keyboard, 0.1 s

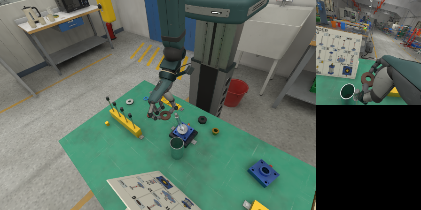R -18 436 350, 22 88 -42, -89 -1 -47, 22, tips 17 21 107, 17 72 108, 6 45 63. Base. Camera 645, -8 72 69, 99 11 0

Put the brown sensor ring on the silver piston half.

> d18 r2 w11 q2 x15
